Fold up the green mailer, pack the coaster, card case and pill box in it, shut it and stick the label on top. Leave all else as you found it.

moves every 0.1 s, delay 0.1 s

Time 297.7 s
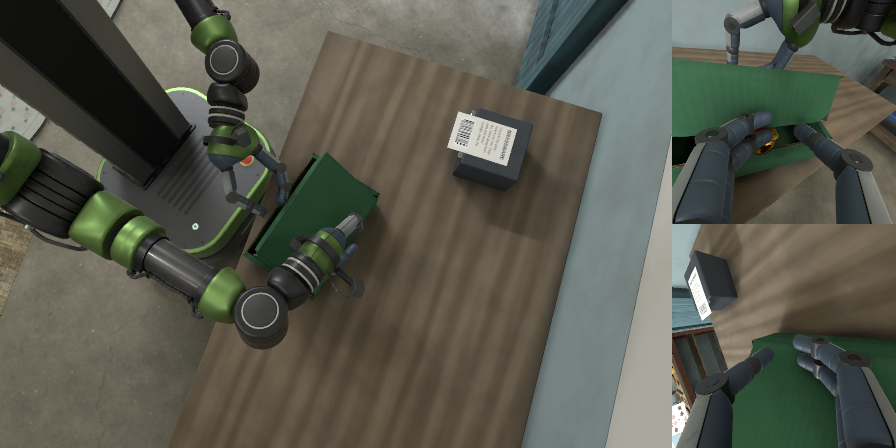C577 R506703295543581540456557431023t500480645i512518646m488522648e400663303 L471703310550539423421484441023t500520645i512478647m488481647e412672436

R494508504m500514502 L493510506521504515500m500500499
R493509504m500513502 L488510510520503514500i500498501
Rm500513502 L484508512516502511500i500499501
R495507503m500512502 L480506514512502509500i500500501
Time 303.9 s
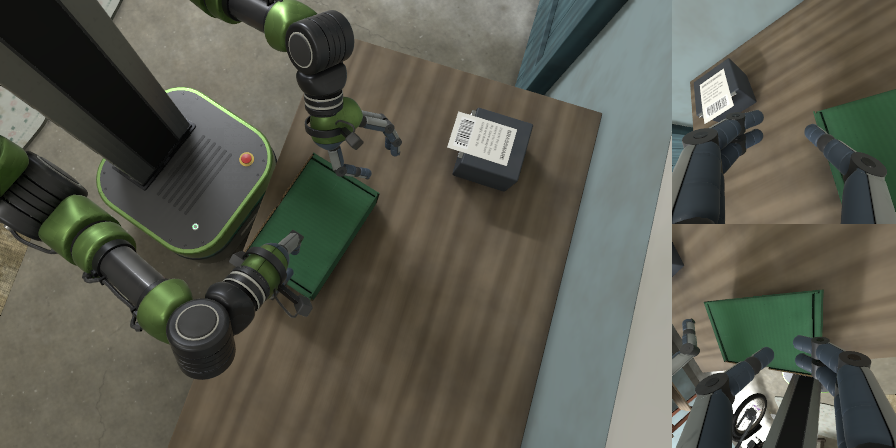C577 R480695284520594529448535422022t500480645i512518646m488519647e391667304 L519700330565570472431540440045t500532645i512470647m488470646e431674411

L521500522513509481500
L520500522514509481500
L518501521515509482500
L517501521515509482500
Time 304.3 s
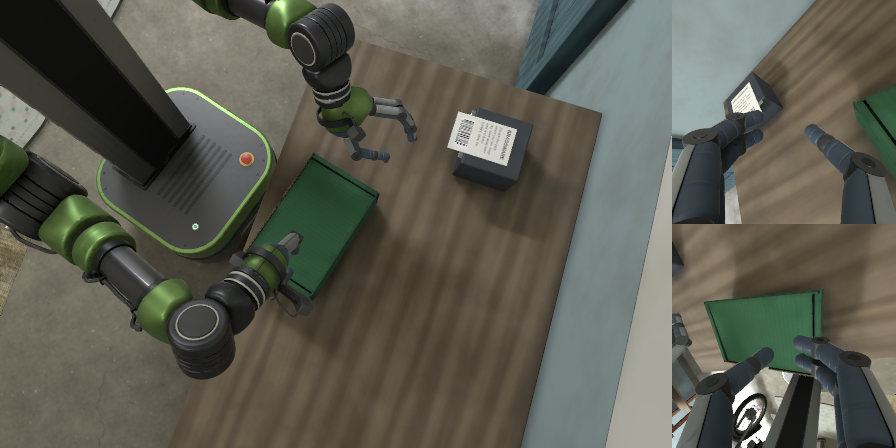C577 R480695284520594529448535422022t500480645i512518646m488519647e391667304 L526700337577559474437562454045t500532645i512470647m488470646e429674413

L516502521515510483500
L515503521516510484500
L513505520517510484500
L512507520517510485500
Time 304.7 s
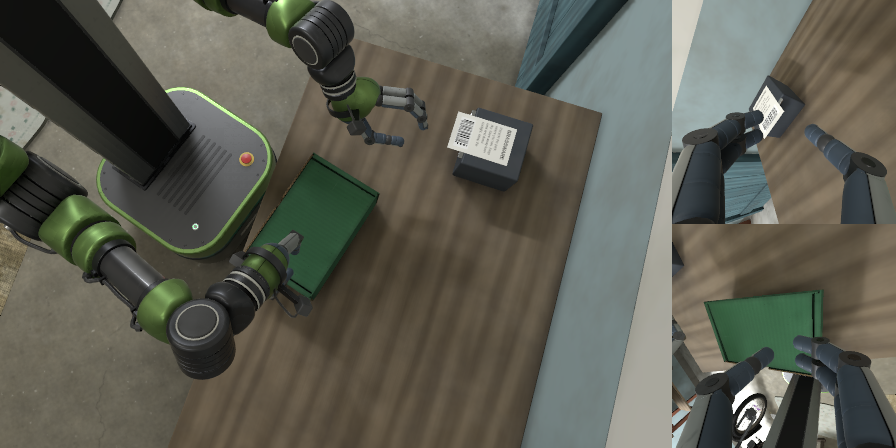C577 R480695284520594529448535422022t500480645i512518646m488519647e391667304 L532700343584547474446580472045t500532645i512470647m488470646e427674415

L511509519518511486500
L510511519518511487500
L510512517517510488500
L511514514515509489500
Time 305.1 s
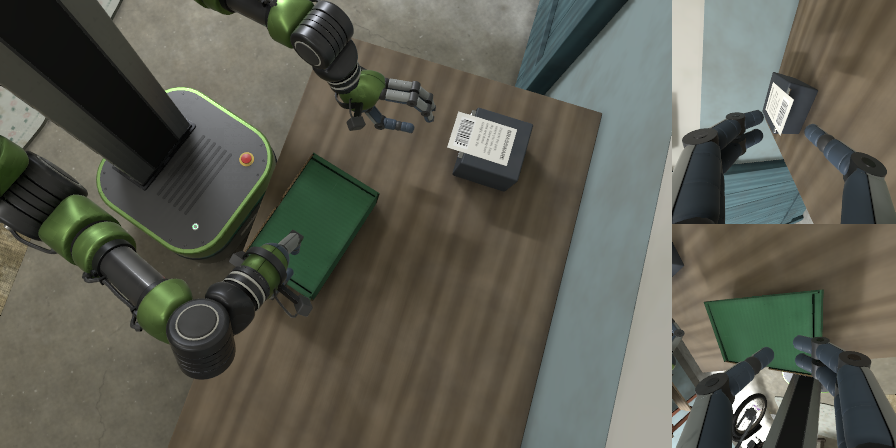C577 R480695284520594529448535422022t500480645i512518646m488519647e391667304 L536703349588539472458591495045t500532645i512470647m488470646e425674416

L516516508511506492500
L518517502506504495500
L515513498
L508508498
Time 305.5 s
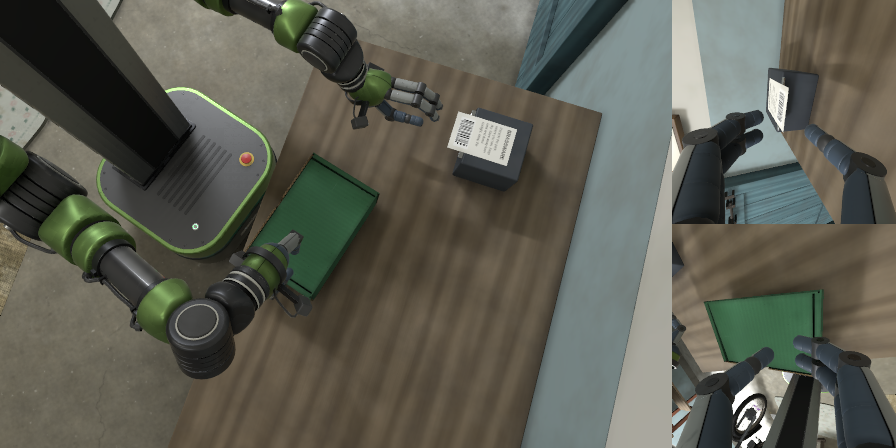C577 R480694284520594529448535422022t500480645i512518646m488519647e391667304 L541707352589534470468594510045t500532645i512470647m488470646e425674416

hold
hold
hold
L506502499t500496500i500504500m500504500
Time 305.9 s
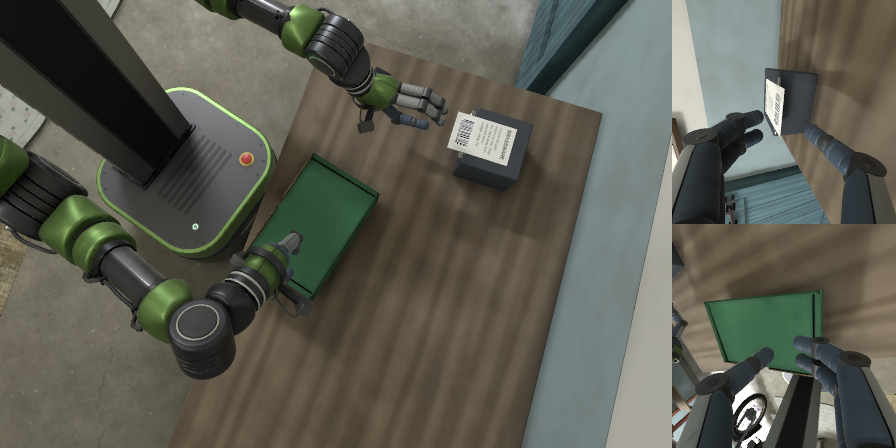C577 R480695284520594529448535422022t500480645i512518646m488519647e391667304 L543710352589534469468594511045t500532645i512470647m488470646e427674415

L513504496i500505500m500505500
L518505494t500495500i500505500
L519505494t500496500i500505500m500505500
L518504494t500496500i500505500m500504500
